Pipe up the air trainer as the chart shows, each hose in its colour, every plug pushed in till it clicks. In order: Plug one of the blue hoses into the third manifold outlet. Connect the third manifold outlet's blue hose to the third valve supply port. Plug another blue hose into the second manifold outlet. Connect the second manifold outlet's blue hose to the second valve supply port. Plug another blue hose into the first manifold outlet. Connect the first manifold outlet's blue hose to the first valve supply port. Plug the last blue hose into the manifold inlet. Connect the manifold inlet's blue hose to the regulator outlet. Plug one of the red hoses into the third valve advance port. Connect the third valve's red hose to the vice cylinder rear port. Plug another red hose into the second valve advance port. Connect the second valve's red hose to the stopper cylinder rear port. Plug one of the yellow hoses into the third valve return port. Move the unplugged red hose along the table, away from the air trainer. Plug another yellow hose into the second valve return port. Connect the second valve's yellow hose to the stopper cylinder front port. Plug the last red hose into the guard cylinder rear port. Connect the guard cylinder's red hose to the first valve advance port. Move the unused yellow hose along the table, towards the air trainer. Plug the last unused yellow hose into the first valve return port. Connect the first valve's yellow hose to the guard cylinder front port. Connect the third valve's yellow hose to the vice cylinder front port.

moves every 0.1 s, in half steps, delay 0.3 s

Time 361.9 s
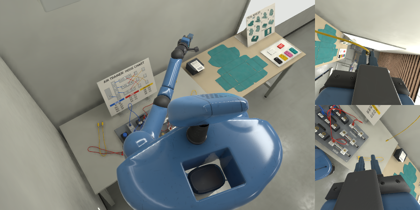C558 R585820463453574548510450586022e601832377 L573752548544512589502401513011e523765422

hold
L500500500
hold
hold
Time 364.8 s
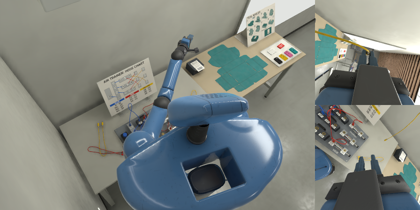C558 R585820463453574548510450586022e601832377 L573754546544513589502401513011e524768421

L496560470490500512500
L488568468485500517500
L481576465482500524500
L470580463483498528500
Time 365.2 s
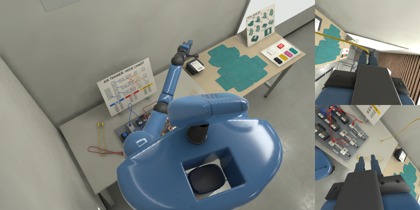C558 R585820463453574548510450586022e601832377 L573762541544516589504401516011e523778417

L463580458484494532500
L452580452482490536500
L445578445479486541500
L437574439477482541500
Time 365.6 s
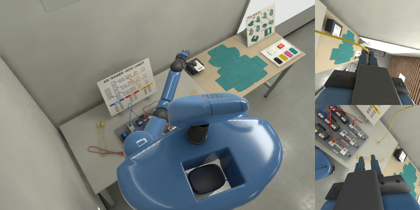C558 R585820463453574548510450586022e601832377 L569779534539533586520406527011e522788412

L430570434477480541500
L428566432475478539500
L427564428472476536500
L427562426469476530500
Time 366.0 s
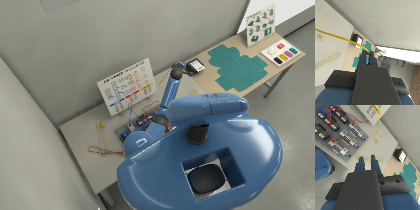C558 R585820463453574548510450586022e601832377 L557796522518554582542420543011e521798405

L427562426468476526500
L427562426468476524500
L429562426470476522500
L431564428474478523500
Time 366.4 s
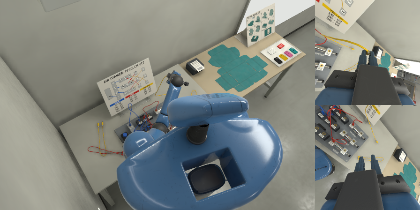C558 R585820463453574548510450586022e601832377 L540811506489570570552444565011e521805398

L434568431478482525500
L437572439483486526500
L442576444485488525500
L454582450483492519500
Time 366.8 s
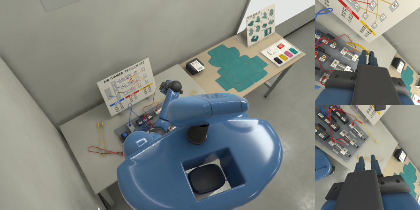C558 R585820463453574548510450586022e601832377 L525825490465579550547469583011e519811392

L463586456480496512500
L471588465481498506500
L478586472484498501500
L484580479490500500500
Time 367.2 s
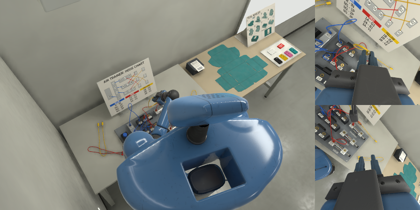C558 R585820463453574548510450586022e601832377 L512842477447577536543488589011e515817384

L490572488
L492560491
L495548493
L497536496
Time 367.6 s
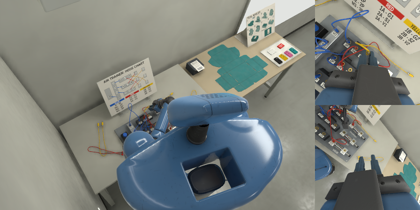C558 R585820463453574548510450586022e601832377 L507861471445579526542500591011e512820381

L500524498
L500514498
L500508498
L500504500
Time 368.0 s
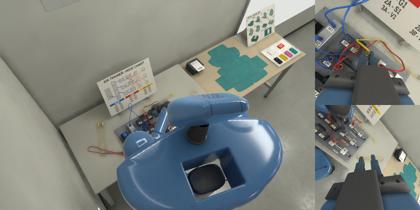C558 R585820463453574548510450586022e601832377 L505872469445579526542500591011e511821379

hold
hold
L500502500
L500506500
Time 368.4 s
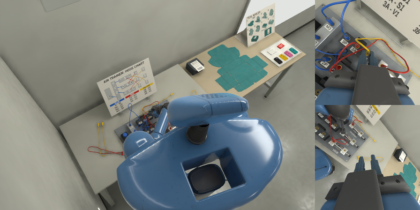C558 R585820463453574548510450586022e601832377 L505875469445579526542500591011e511821379

L502508500
L502508500
L500510500
L500512498
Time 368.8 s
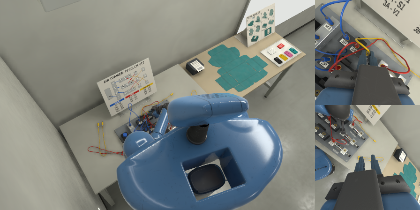C558 R585820463453574548510450586022e601832377 L505875469445579526542500591011e511821379

L500512498
L500512498
L500510498
hold
